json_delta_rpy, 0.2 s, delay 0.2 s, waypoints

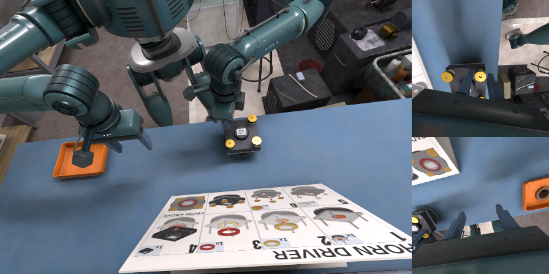R 426 -189 163, 0 -1 -100, -36 -93 1, 68. L 430 65 91, 0 0 -100, -81 59 0, 31. Base. Camera 705 -56 587, -45 8 -89, 41 90 -13

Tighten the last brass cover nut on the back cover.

{"right": {"position": {"x": 0.3, "y": 0.3, "z": 0.9}, "rotation": {"roll": 0.0, "pitch": -0.1, "yaw": -0.4}}, "left": {"position": {"x": 0.4, "y": 0.2, "z": 0.7}, "rotation": {"roll": 0.0, "pitch": 0.3, "yaw": 55.0}, "grip": 0.29}, "base": {"forward": -0.5, "left": -0.2, "turn_left": 0.0}}
